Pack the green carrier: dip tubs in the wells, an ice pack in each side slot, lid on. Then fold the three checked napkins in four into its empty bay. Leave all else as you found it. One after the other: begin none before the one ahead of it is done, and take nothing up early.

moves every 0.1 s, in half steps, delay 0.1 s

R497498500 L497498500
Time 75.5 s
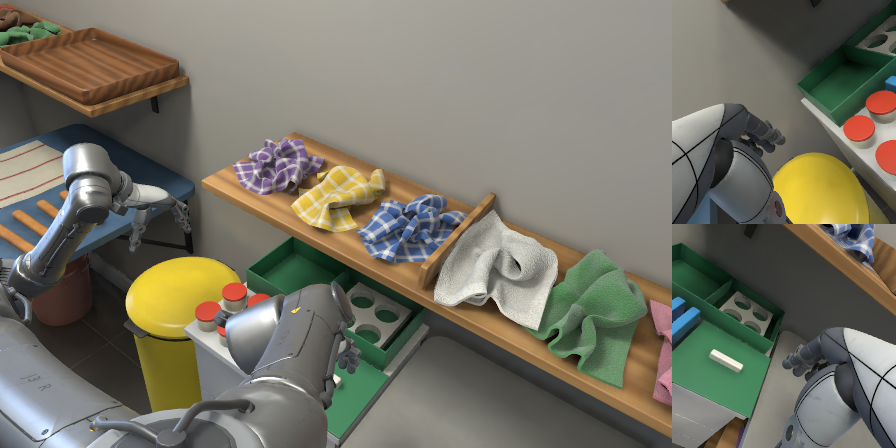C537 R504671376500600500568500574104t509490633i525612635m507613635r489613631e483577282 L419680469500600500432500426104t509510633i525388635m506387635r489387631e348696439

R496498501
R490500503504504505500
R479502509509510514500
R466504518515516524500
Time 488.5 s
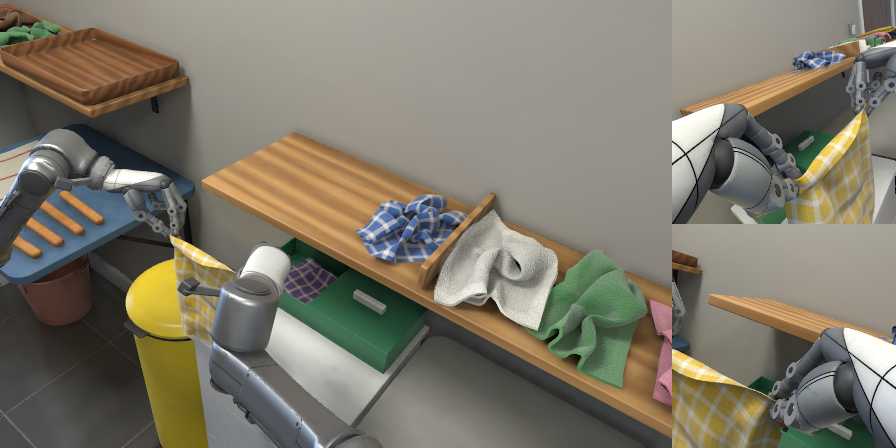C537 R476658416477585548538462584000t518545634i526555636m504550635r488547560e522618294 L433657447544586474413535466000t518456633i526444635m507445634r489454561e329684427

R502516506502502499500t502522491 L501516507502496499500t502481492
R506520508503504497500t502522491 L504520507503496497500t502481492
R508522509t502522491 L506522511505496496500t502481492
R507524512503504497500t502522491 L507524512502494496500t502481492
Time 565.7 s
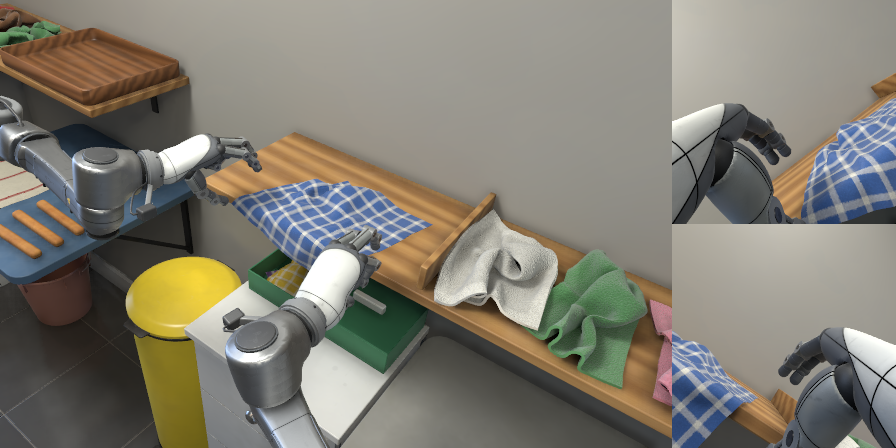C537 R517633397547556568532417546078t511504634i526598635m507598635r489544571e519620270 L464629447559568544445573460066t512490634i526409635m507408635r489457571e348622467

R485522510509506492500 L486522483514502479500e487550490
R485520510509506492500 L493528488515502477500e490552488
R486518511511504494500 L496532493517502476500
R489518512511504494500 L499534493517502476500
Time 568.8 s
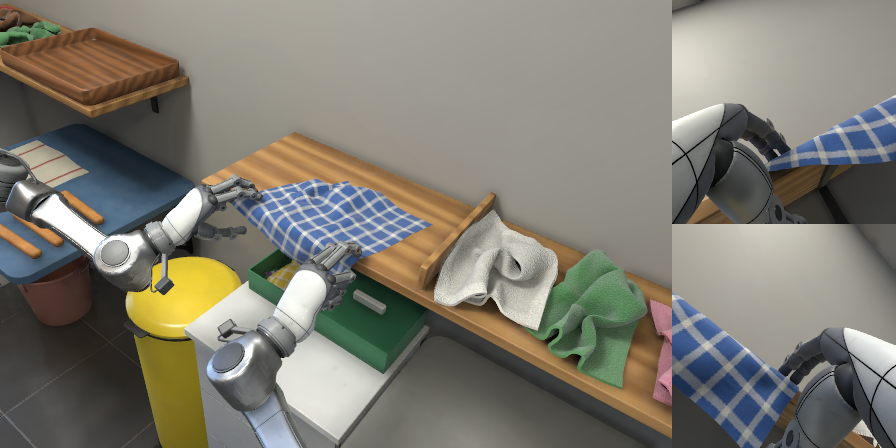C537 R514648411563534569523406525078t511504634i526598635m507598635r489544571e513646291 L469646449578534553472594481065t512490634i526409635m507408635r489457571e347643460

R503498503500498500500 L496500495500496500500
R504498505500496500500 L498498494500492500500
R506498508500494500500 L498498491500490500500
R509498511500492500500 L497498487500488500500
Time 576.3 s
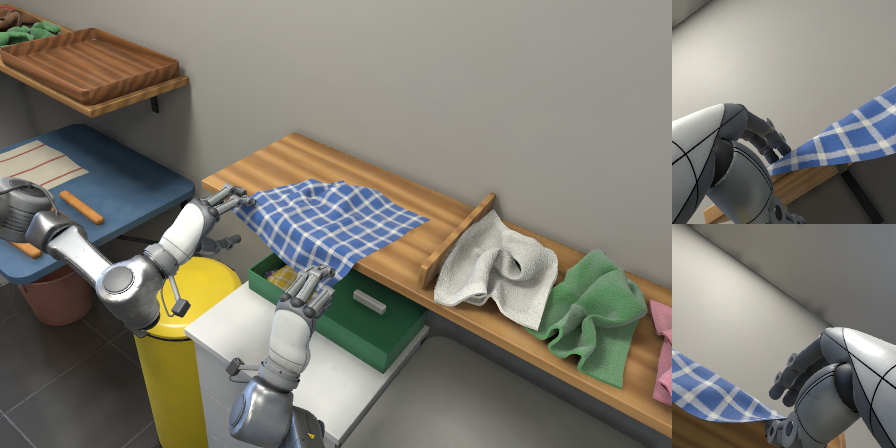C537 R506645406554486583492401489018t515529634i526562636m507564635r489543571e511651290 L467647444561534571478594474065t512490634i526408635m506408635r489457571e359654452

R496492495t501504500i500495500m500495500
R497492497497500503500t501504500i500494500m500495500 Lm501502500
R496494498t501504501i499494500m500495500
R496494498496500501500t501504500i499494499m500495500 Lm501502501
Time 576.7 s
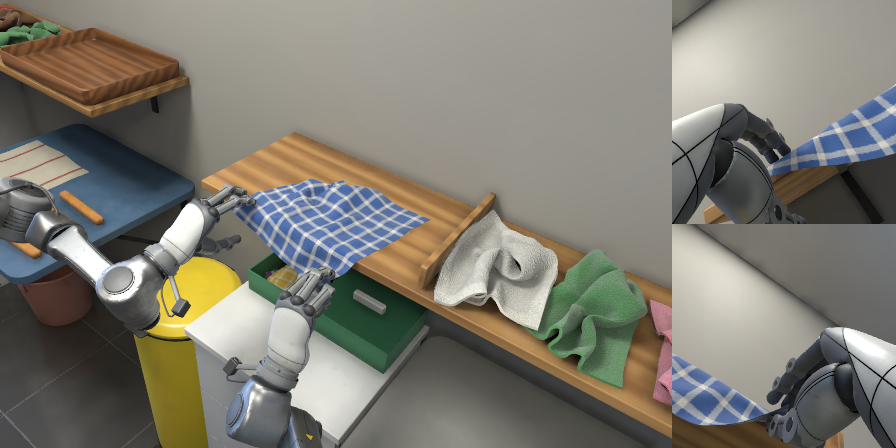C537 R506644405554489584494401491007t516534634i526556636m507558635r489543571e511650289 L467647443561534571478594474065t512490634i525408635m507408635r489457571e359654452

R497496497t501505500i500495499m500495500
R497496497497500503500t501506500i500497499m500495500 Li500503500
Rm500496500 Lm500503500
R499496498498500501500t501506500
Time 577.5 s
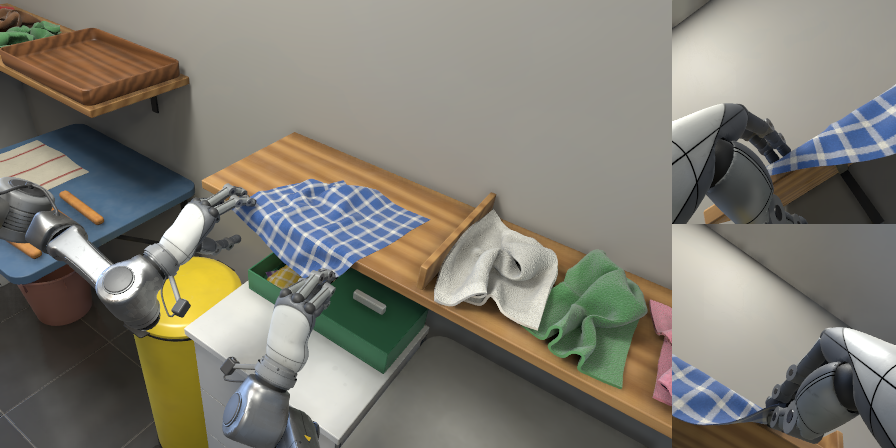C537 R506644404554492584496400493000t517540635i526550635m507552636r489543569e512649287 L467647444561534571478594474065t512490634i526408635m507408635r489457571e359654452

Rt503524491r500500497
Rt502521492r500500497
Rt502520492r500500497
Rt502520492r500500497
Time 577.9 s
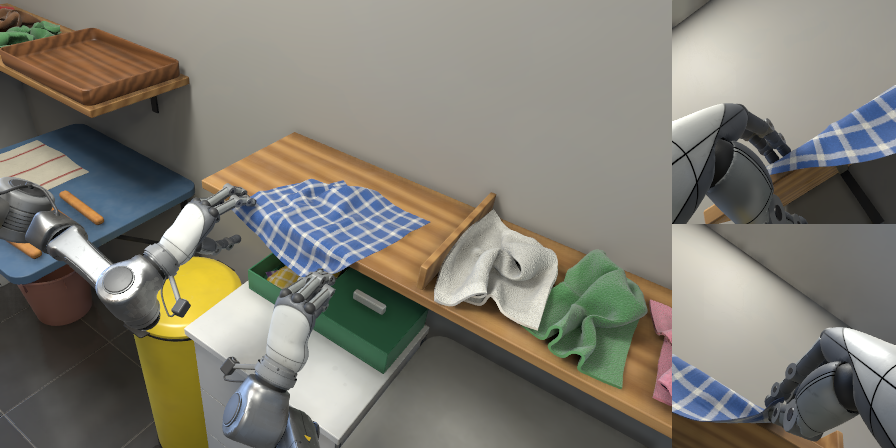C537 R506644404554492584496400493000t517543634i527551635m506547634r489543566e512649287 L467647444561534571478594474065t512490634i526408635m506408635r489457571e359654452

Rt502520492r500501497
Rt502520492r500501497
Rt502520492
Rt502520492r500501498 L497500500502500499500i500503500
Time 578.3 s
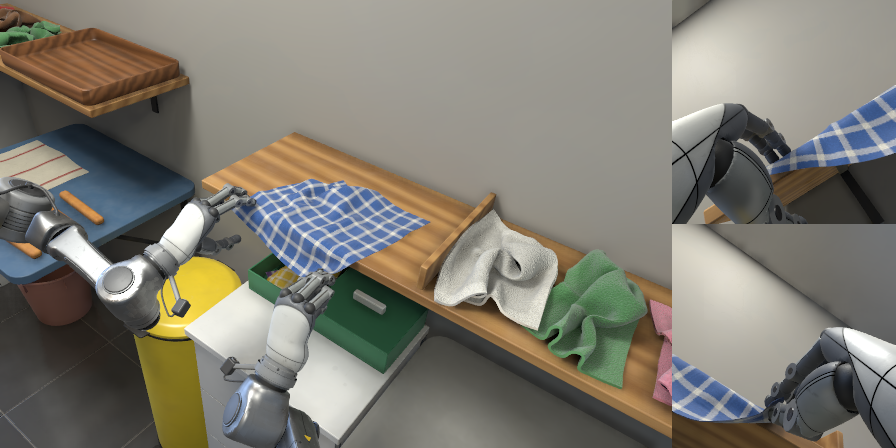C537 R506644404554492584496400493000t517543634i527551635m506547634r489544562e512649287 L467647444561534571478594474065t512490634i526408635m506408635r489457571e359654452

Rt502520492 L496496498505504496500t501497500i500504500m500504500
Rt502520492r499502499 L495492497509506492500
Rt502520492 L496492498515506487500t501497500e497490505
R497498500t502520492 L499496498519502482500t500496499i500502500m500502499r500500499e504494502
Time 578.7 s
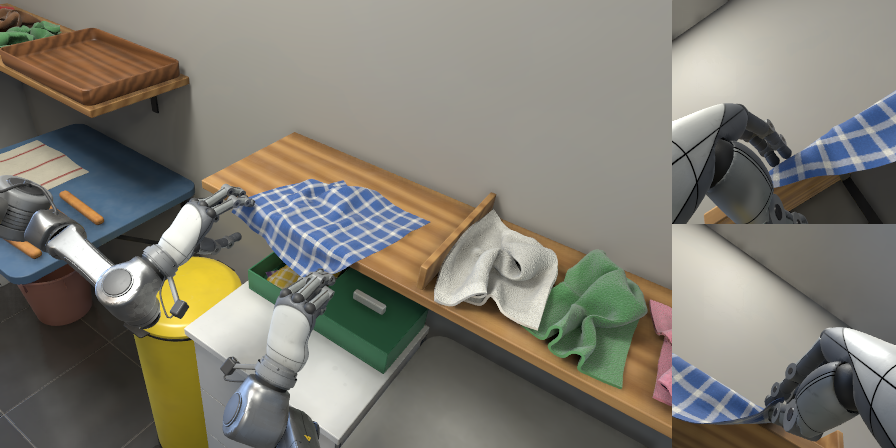C537 R506644405554492584496400493000t517543634i527551635m506547634r489547560e512649287 L467645443566523572484597483058t512487634i526412635m506412635r489457571e358653453

Rt502520492 L501498502522500479500t500500499i500501500m501500500r499500500
Rt502520492 L503502503524500478500t500501500r500500501
Rt502520492 L502502506524500478500t500501500i500499500r500500501
Rt502520492 L502504506524500478500
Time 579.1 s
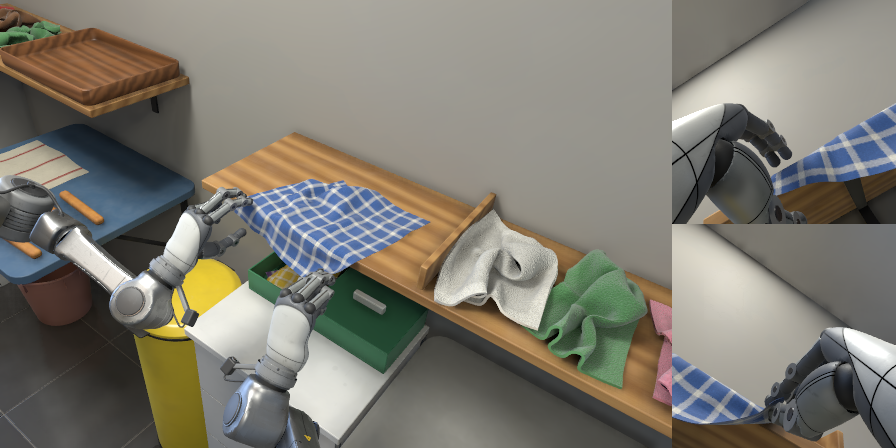C537 R506644405554492584496400494000t517543634i527551635m506547634r488547560e512649288 L468645444568503574498600497058t512487634i526413635m507412635r489457572e360654452

Rt502520492 L504502505522500479500m499500500
Rt502520492 L503502503519500485500
Rt502520492 L503500503514500489500
Rt502520492 L500498503509500492500
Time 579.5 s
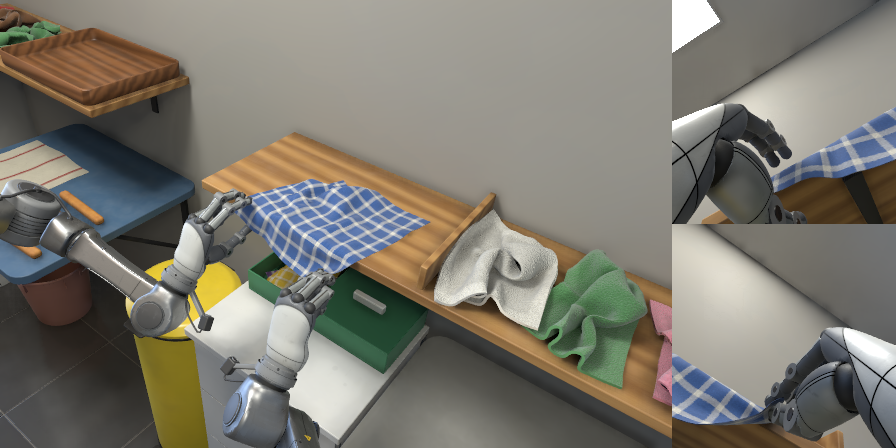C537 R506644405554492584496400494000t517543634i527551635m506547634r488547560e512649287 L469645445567485573510599511058t513486634i526412635m506412635r489457572e363655450

Rt502520492
Rt502520492
Rt502520492
Rt502520492
Rt502520492
Rt502520492
Rt502520492 L497498497
Rt502520492 L496496495e507496502
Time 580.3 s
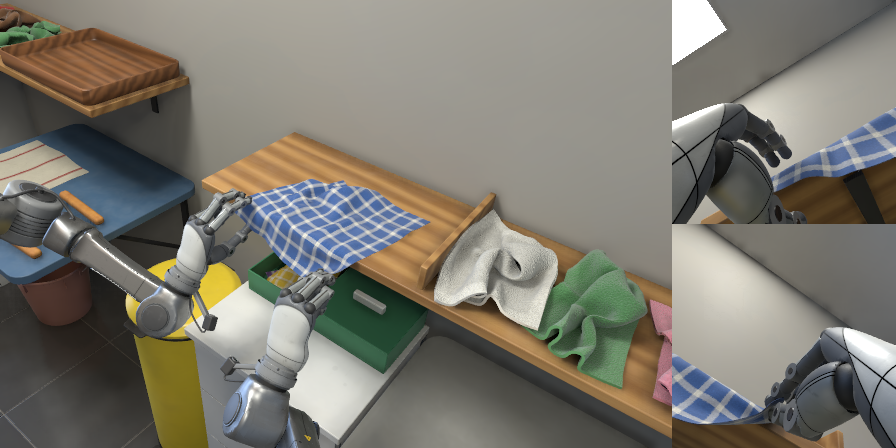C537 R506644405554492584496400493000t517543634i527551635m506547634r488547560e512649287 L469645445567483573511599513058t513486634i526412635m506412635r489457572e364655450

Rt502520492
Rt502520492
Rt502520492
Rt502520492
Rt502520492 Lt500497500i500503500m500503500
Rt502520492 L496496501t501495500i500505500m500505500
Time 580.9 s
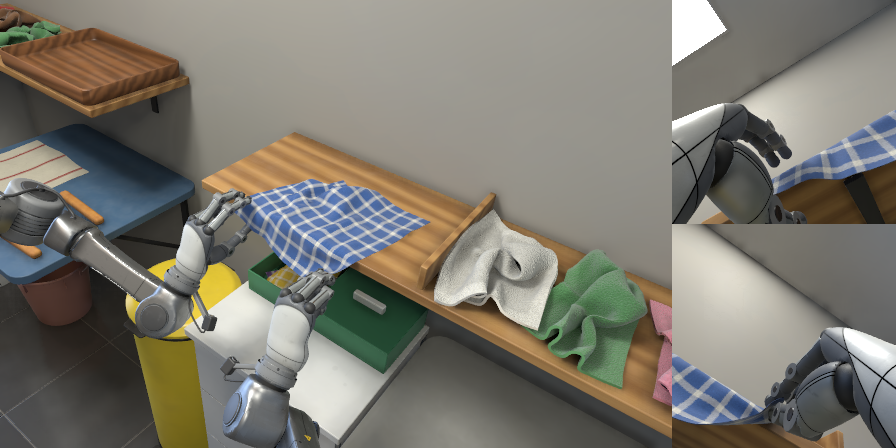C537 R506644405554492584496400493000t517543634i527551635m506547634r488547560e512649287 L469644445567483573511599513055t513485634i526414635m506414635r489457572e364654451

Rt502520492 L496494501i500505500m500505500
Rt502520492 L496494501t501496500i500505500m500505500
Rt502520492 L496494498t501496500i500505500m500505500
Rt502520492 L495492497i500505500m500505500
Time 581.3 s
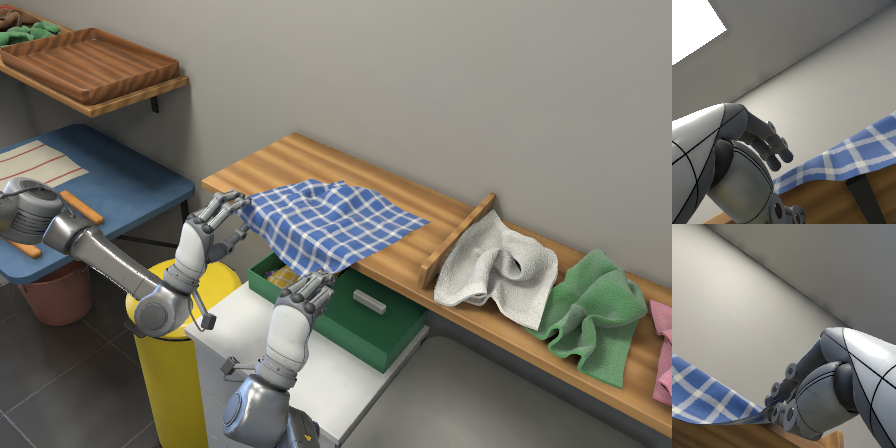C537 R506644405554492584496400493000t517543634i527551635m506547634r488547560e512649287 L468643445567483573511599513044t514480634i526420635m506420635r489457572e364654451

Rt502520492 L493492495t500497500i500505500m500505500
Rt502520492 L491494495t500497501i500505500m500505500
Rt502520492 L492494494t500497501i500505500m500505500
Rt502520492 L492492494497500500500t501496500i500505500m500505500
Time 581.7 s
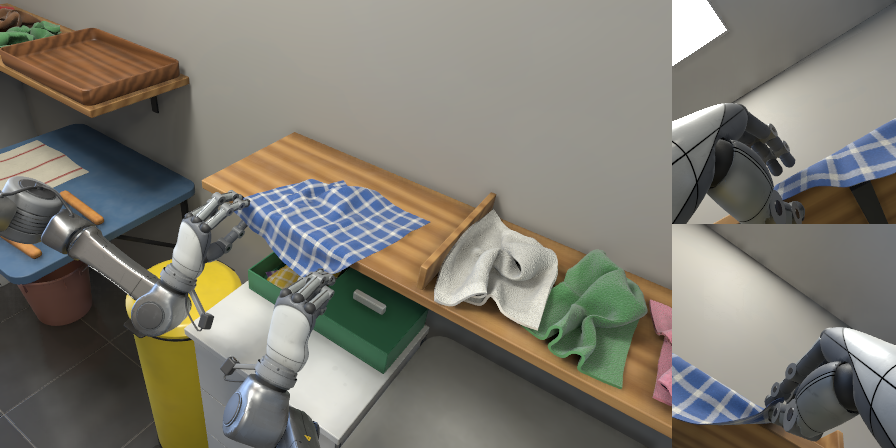C537 R506644405554492584496400493000t517543634i527551635m506547634r488547560e512649287 L467642444567483573511599513034t514476634i526426635m506426635r489457572e363654451

Rt502520492 L492490494496500501500t501494500i500505500m500505500
Rt502520492 L493490495497500503500t501494500i500505500m500505500
Rt502520492 L493490495498500504500t501495500i500505500m501505500
Rt502520492 L495490497497500503500t501495500i500505500m501505500
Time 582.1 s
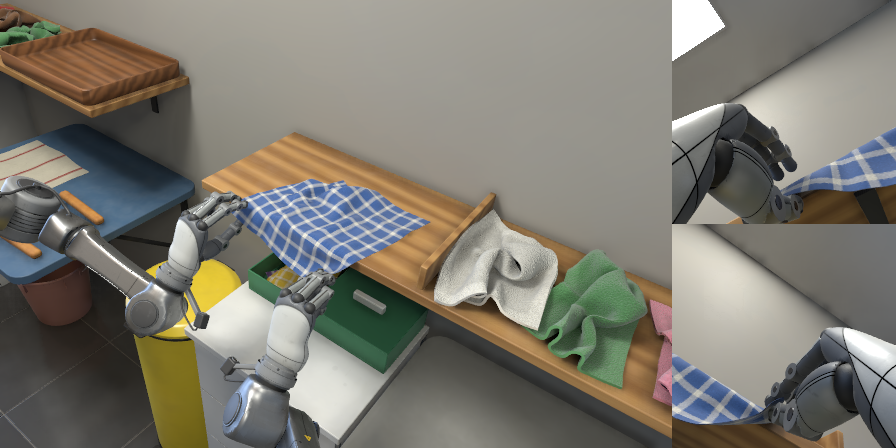C537 R506644405554492584496400493000t517543634i527551635m506547634r488547560e512649287 L466641443567486573509599510021t515470634i526433635m507433636r489457572e362653452

Rt502520492 L496488498497500503500t501495500i500505500m500505500
Rt502520492 L497490500497500503500t501495500i500505500m500506500
Rt502520492 L497490500497500503500t501495500i500505500m500506500
Rt502520492 L497490500497500503500t501495500i500506500m500506500
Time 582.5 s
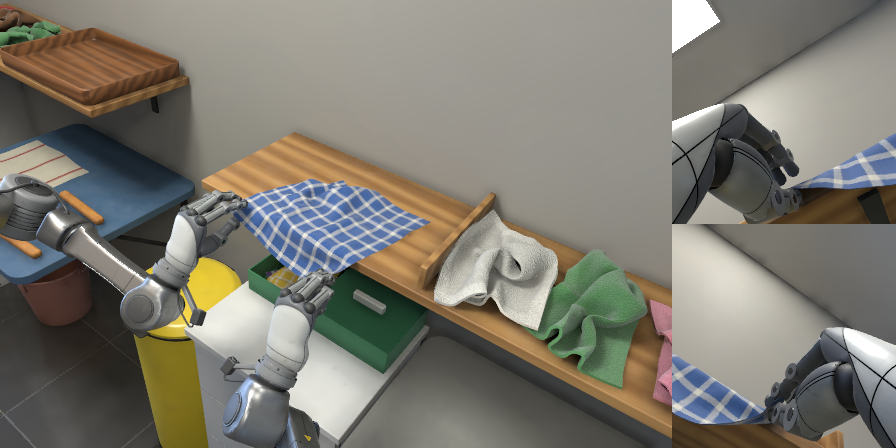C537 R506644405554492584496400493000t517543634i527551635m506547634r488547560e512649287 L466639443567489573507599508008t516464634i526439636m507440636r489457572e361653452

Rt502520492 L497492500497500503500t501495500i500506500m500506500
Rt502520492 L497494500497500503500t501495500i500506500m500506500
Rt502520492 L497494500497500503500t501495500i500506499m500506500
Rt502520492 L497496503497500503500t501495500i500505499
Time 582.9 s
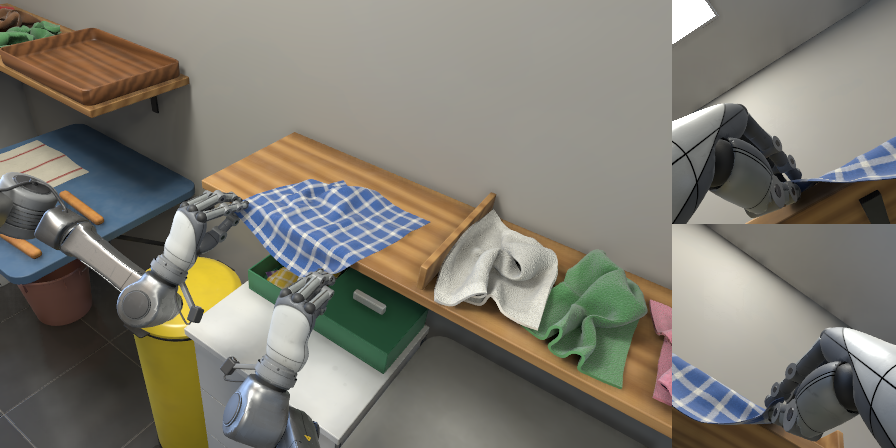C537 R506644405554492584496400493000t517543634i527551635m506547634r488547560e512649287 L466638443567493573505600505000t517460635i526445636m507446637r489457572e361652453

Rt502520492 L497496503497500503500t501493500
Rt502520492 L497496500495500504500t501489497i498505498m499507496r500500499
Rt502520492 Lt502480493i497509497m498510494r500500497
Rt502520492 Lt503473489i496512495m498514492
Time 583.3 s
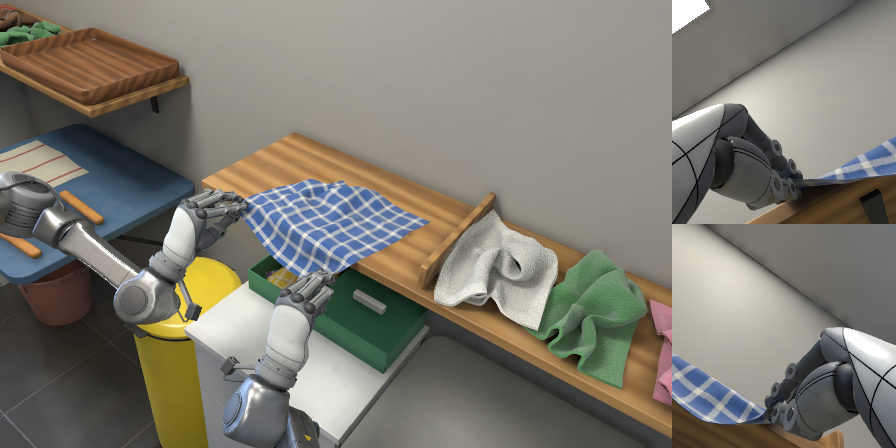C537 R506644405554492584496400493000t517543634i527551635m506547634r488547560e512649287 L466638443568496574503600503000t517459636i526448635m507447636r489457571e360652453

Rt502520492 Lt503474489r500500497
Rt502520492 Lt503475490i495511495r500500497
Rt502520492 Lt503475490r500500497
Rt502520492 Lt503475490m501509495r500500497
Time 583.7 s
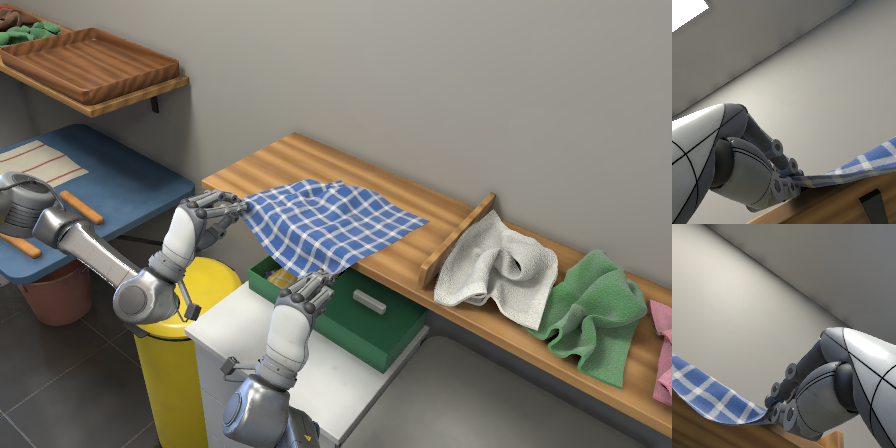C537 R506644405554492584496400493000t517543634i527551635m506547634r488547560e512649287 L466638443568496574503600503000t517457635i528447635m505451635r489457567e360652453

Rt502520492 Lt503476490r500499497
R497496500498500501500t502520492 Lt503476490r500499497
R497494500t502520492 L497496500498500501500t503476490m502507495r500499497
R497490500497500503500t502520492 L496490498495502504500t503476490r500499497
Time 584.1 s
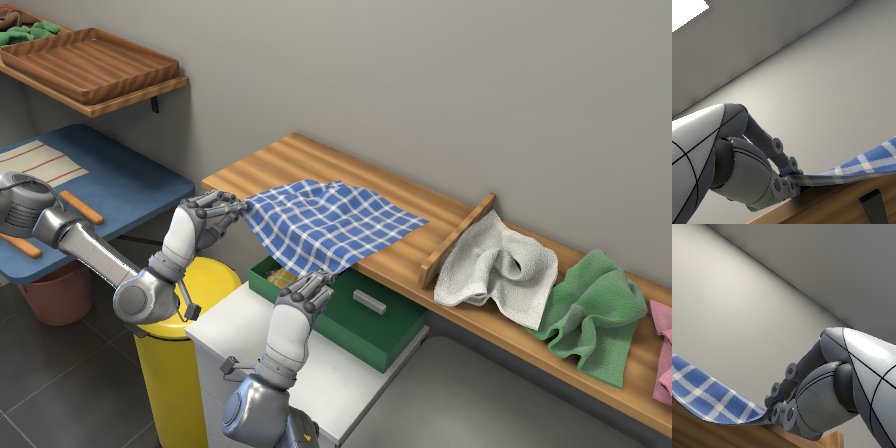C537 R506643405554493584497400494000t517543634i527551635m506547634r488547560e512649287 L466638443568497574502600502000t517456635i528447635m504452634r489456563e360652453

R497484500495498504500t502520492 L496484498494502505500t503476490e496486508
R496476498492498506500t502520492 L495480497491504505500t503476490r500499499e498484510
R496470498489500506500t502520492 L496474498488504507500t503476490r500498499
R494464499489500509500t502520492 L493470498485506510500t503476490
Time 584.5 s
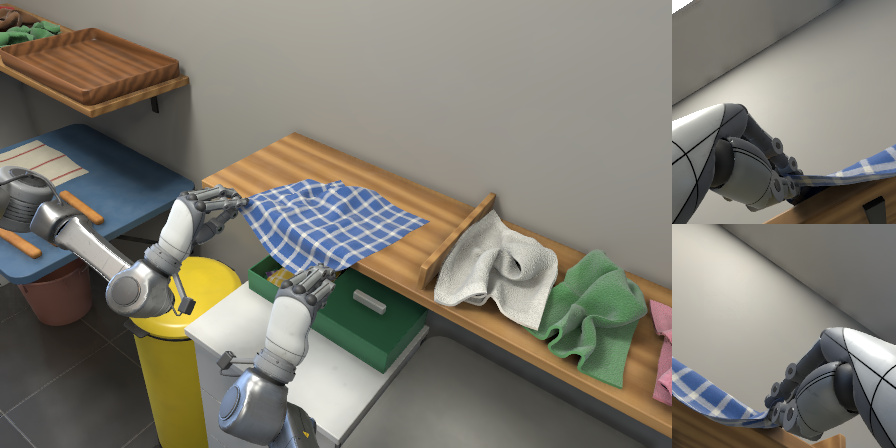C537 R506640405554500584501400500000t517543634i527551635m506547634r488547560e513646285 L466634443569505572498600495000t517456635i528447635m507450635r489454560e359649455

R496458501488498510500t502520492e512468493 L490466498485506510500t503476490
R496458501486496511500t502520492e514464491 L490464498483508511500t503476490
R494458499486496511500t502520492e511468494 L492464499483508511500t503476490
R494460499487498513500t502520492e511472494 L490466498483508511500t503476490
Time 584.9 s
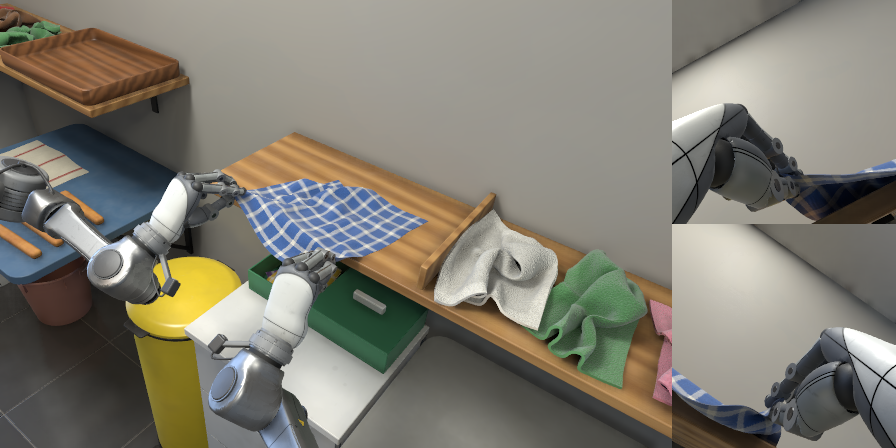C537 R505632405551513585509401510000t517544634i527552635m506547634r488547560e516639283 L465628443572519567489598484000t517456635i528447635m507450635r489453560e356645458

R494460502487498513500t502520492 L489464499485508510500t503476490
R494460502486496511500t502519492 L489466499485510510500t503476490
R493462501486496511500t502519492 L489466499483510511500t503476490
R493462501487494513500t502519492 L486466499483512511500t503476490e480464516
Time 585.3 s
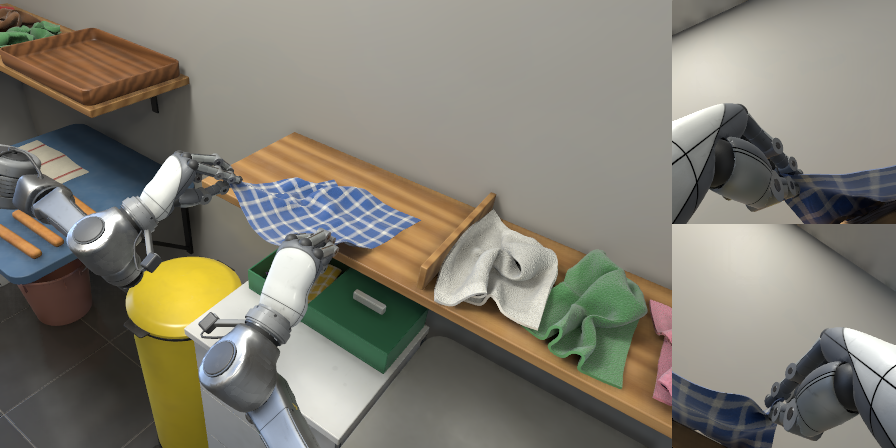C537 R504625406548526584518404520000t517544634i527552635m506547634r488547560e518633282 L463622442574533558479594473000t517456635i528447635m508449635r489453560e353640461

R490462503486494514500t502519492 L484466500482512510500t503477490e472462520
R488460502486494514500t502519492 L484466503482514510500t503477490e470460517
R487464503486492514500t502519492 L481466505482514510500t503477490e463458518
R485464504487490516500t502519492 L480466504482516510500t503477490e457452517
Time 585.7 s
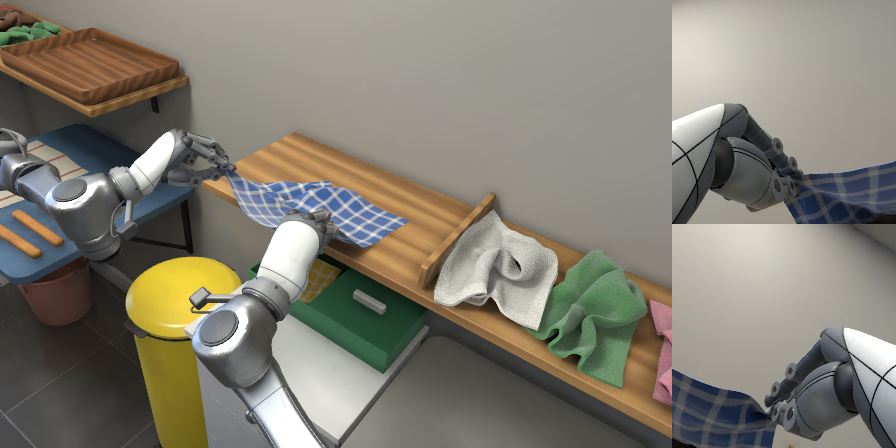C537 R502618406540540583527409531000t517544634i527552635m506547634r488547560e520624281 L460616442576546546469588464000t517456635i528447635m508449635r489453560e346631464

R484464505487490516500t502519492 L478468505482516510500t503477490
R484464505484490515500t502519492 L478468505483516511500t503477490
R484464505484488515500t502519492 L477468506485518510500t503477490
R483464504486488514500t502519492e506440498 L475468505485518510500t503477490
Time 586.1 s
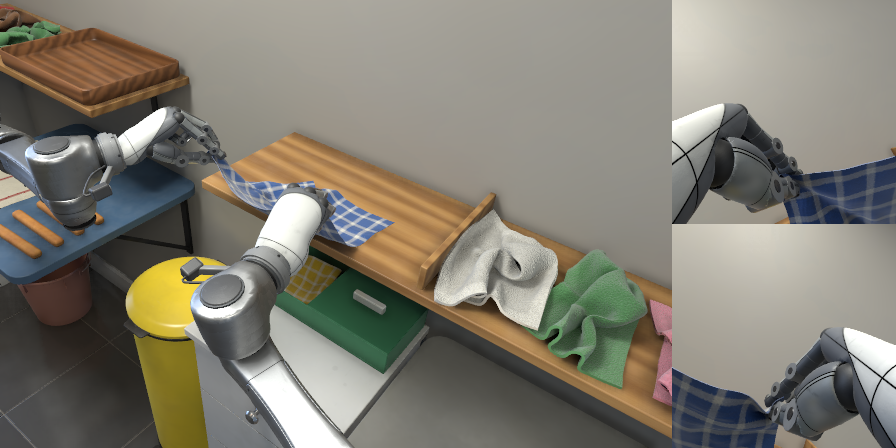C537 R499611408527553580534417543000t518544634i527552635m506547634r488547560e521614281 L456610443577556530458580458000t517456635i528447635m508449635r489453560e336620467

R483466504486488514500t502519492 L475468505483518511500t503477490
R483466504486488514500t502519492 L477468506483518511500t503477490
R481466505487488513500t502519492 L477468506485518510500t503477490
R480468504487490513500t502519492 L475470505488516510500t503477491e445438493
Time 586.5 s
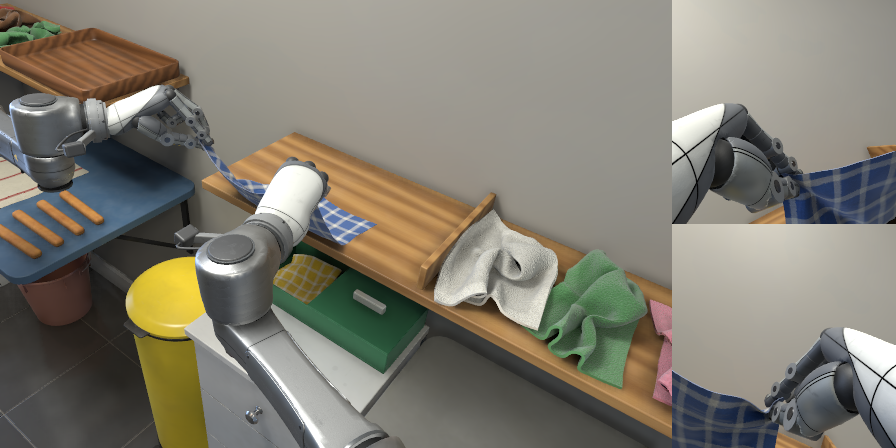C537 R495605409514563576538425554000t518544634i527552635m506547634r488547560e522602280 L452604444575565513446571455000t517456635i528447635m508449635r489453560e324609467

R483468504487490513500t502519492 L477470503488516510500t503477491
R483468504489490512500t502519492 L477470503488514510500t503477491
R483470504489490509500t502519492 L477472503490514510500t503477490
R483470504489492509500t502519492 L478472502490514510500t503477490
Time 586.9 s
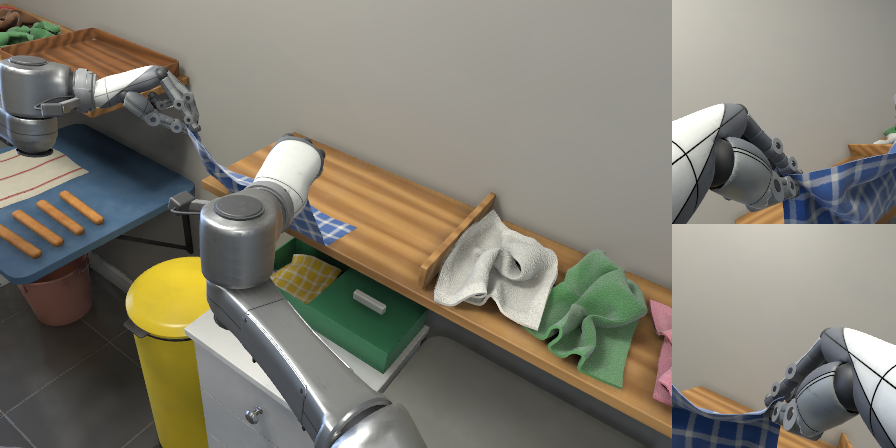C537 R491599410503570571540434563000t518544634i527552635m506547634r488547560e521592281 L447598444570571499436563456000t517456635i528447635m508449635r489453560e314596465

R483470501489492509500t502519492 L478472502490512510500t503477490
R482470500489492509500t502519492 L477470501492512509500t503477491
R480470501491492508500t502519492 L477470501493512511500t503477491
R478472502491492508500t502519492 L476472502493512511500t503477491
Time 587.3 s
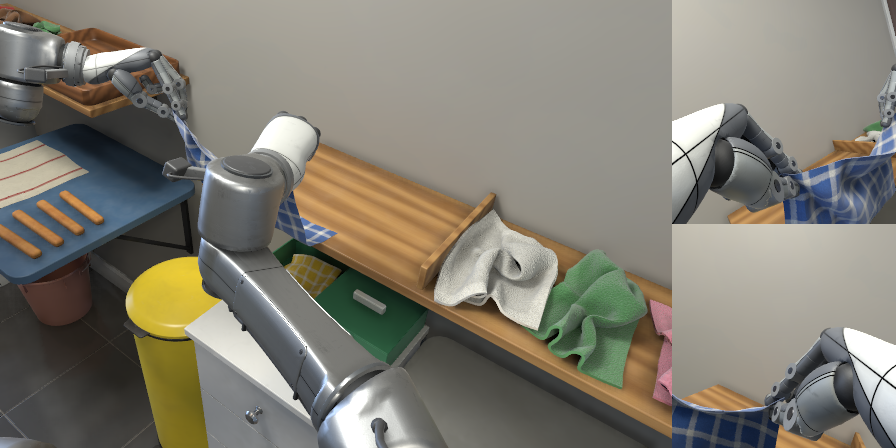C537 R487594411494575566540441571000t518544634i527552635m506547634r488547560e520584281 L443593444564576488427555459000t518455635i528447635m508449635r489453560e306585461

R480472501491492508500t502519492 L476474502492512509500t503477491
R479472499491492508500t502519492 L476474502494512508500t503477491
R476474499491492508500t502519492 L476474499495510509500t503477491
R476474499492492506500t502519492 L476476499495510509500t503477491
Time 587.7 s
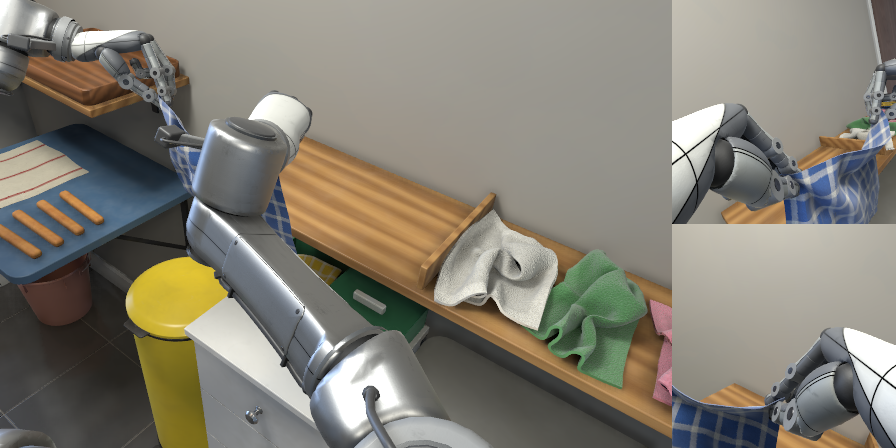C537 R481588411485580559538450578000t518544634i527552635m506547634r488547560e519577282 L437587445557579479420547463000t518455635i528446636m508448636r489453560e301575456

R479476499492494506500t502519492 L477476498495508509500t503477491
R482478500494494505500t502519492 L479478499495508507500t503477491
R482480500495496504500t502519492 L480482498497506505500t502477491
R483482498497496503500t502519492 L485484497497506505500t502477491
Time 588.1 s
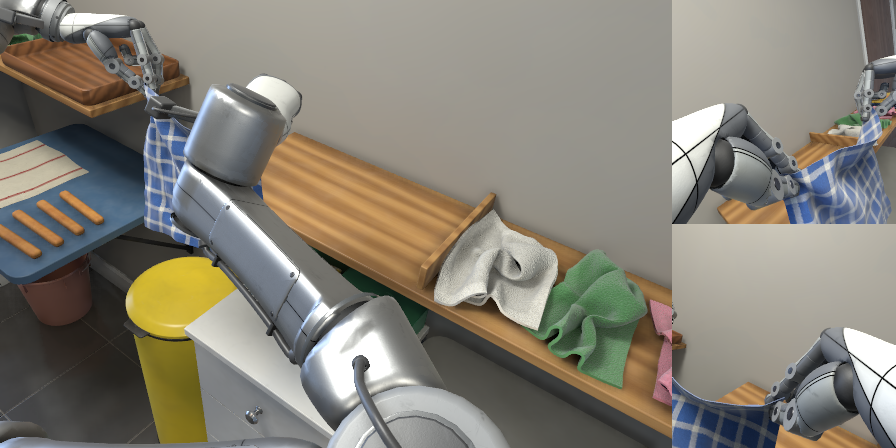C537 R478584411480581555537454581000t518544633i527552635m506547634r488547560e518572284 L433584445553581473416543466000t518455635i528446636m508448636r489453560e297571453

R487486497497498503500t502519492 L487488497t502478491
R490490498497498503500t502519492e496486501 L490490498500504503500t502478491
R493494498t502519492 L492494496500502503500t502478491
Rt502519492 L496494495t502478491
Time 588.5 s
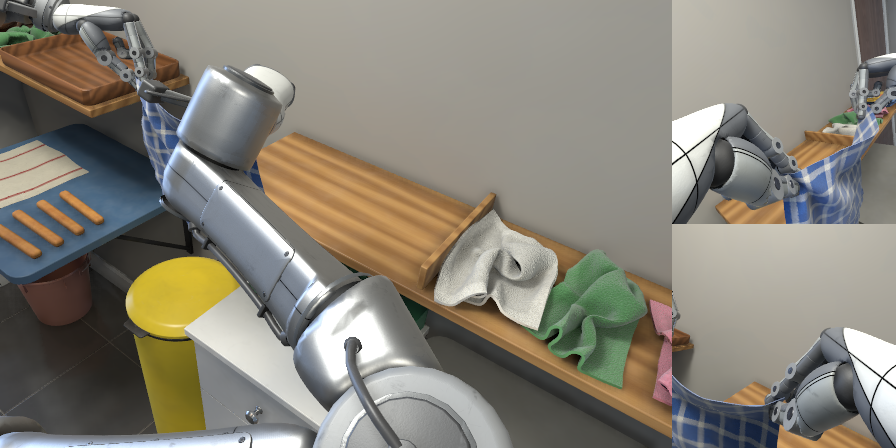C537 R476582411478582553536456582000t518544633i527552635m506547634r488547560e516569284 L431582444550582471415541468000t518455635i528446636m508448636r489453560e297570452

Rt502519492 Lt502478491
Rt502519492 Lt502478491
Rt502519492 Lt502478491
Rt502519492 Lt502478491
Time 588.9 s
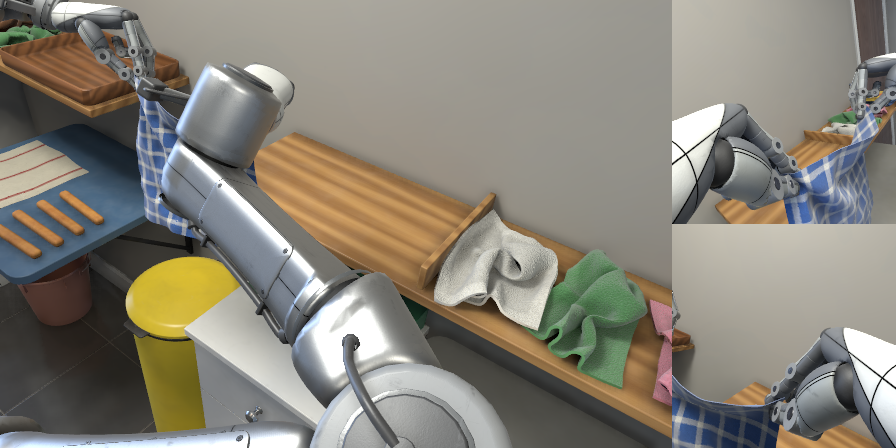C537 R476582412478582553536456582000t518544633i527552635m506547634r488547560e516569285 L431582444550582471415541468000t518455635i528446636m508448636r489453560e297570452

R497498497t502519492 Lt502478491
Rt502519492 Lt502478491
Rt502519492 L499500496t502478491
R499498496t502519492 Lt502478491
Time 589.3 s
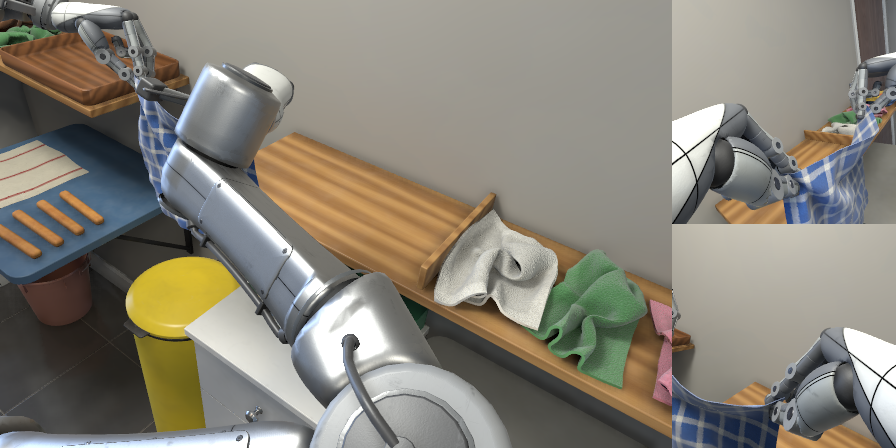C537 R475582411478582553536456582000t518544633i527552635m506547634r488547560e516569285 L431582444550582471415540468000t518455635i528446636m508448636r489453560e297570452

Rt502519492 Lt502478491
Rt502519492 Lt502478491
Rt502519492 Lt502478491
Rt502519492 Lt502478491
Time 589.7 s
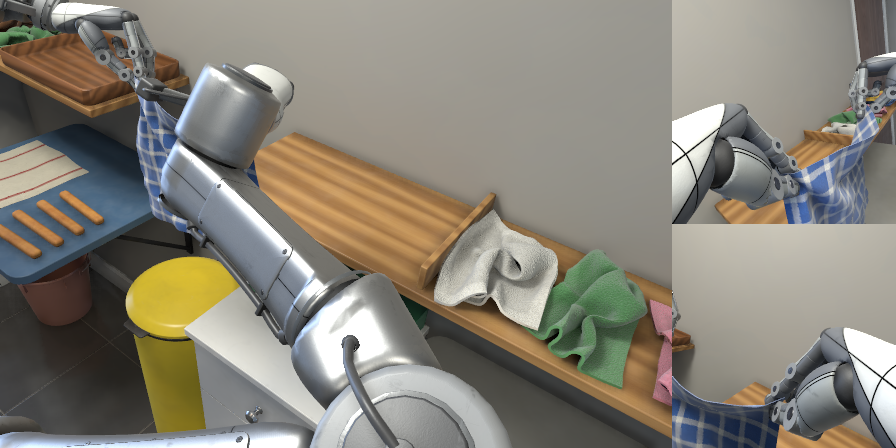C537 R475582411478582553536456582000t518544633i527552635m506547634r488547560e516569284 L431582444550582471415540468000t518455635i528446636m508448636r489453560e297570452

Rt502519492 Lt502478491
Rt502519492 Lt502478491
Rt502519492 Lt502478491
Rt502519492 Lt502478491
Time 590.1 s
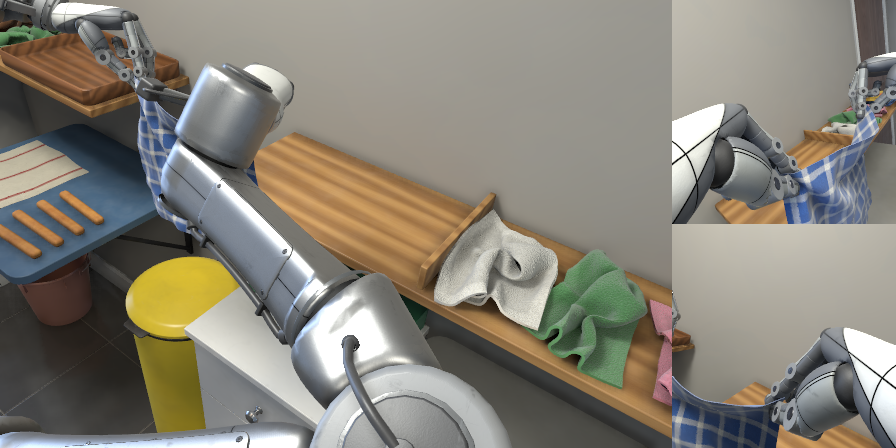C537 R475582411478582553536456582000t518544633i527552635m506547634r488547560e516569284 L431582444550582471415540468000t518455635i528446636m508448636r489453560e297570452

Rt502519492 Lt502478491
Rt502519492 Lt502478491
Rt502519492 Lt502478491
R499500498t502519492 L500500497t502478491
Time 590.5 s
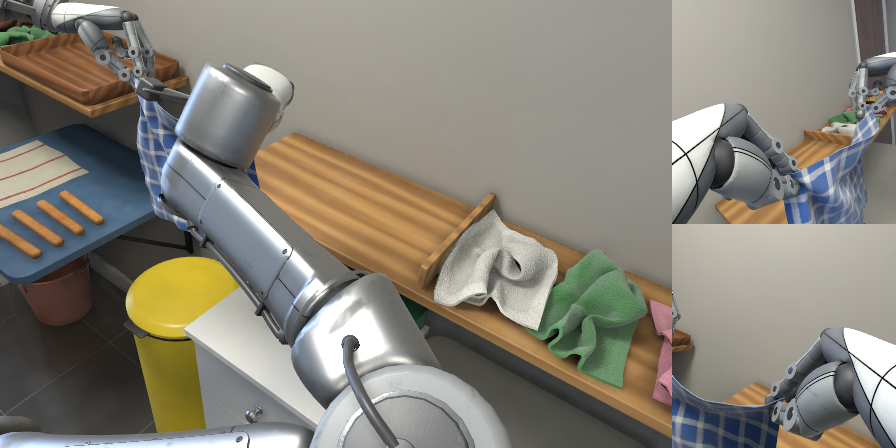C537 R475582411478582553536456582000t518544633i527552635m506547634r488547560e516569284 L431582444550582471415540468000t518455635i528446636m508448636r489453560e297570452

R499504498t502519492 L500502497t502478491
R499510498498500501500t502519492 L499508498498502501500t502478491
R499514496t502519492 L497514497t502478491
R499520496500498503500t502519492 L499520498498502504500t502478491
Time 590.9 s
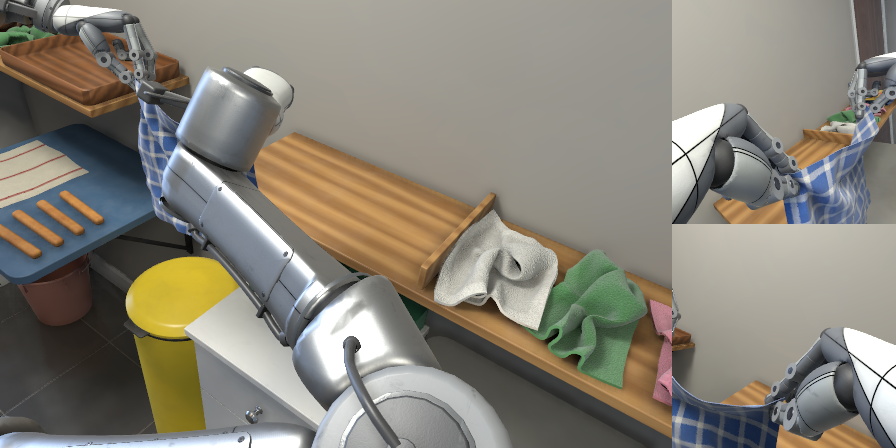C537 R475584411478582552537457583000t518544633i527552635m506547634r488547560e517570285 L431584444549582470414540468000t518455635i528446636m508448636r489453560e297570452

R500526497500498503500t502519492 L499526498t502478491
R500532497497498503500t502519492 L500532497498502504500t502478491
R499536498495498504500t502519492 L500536497498502504500t502478491e504504505
R499540498t502519492 L499542498498502504500t502478491e504504505
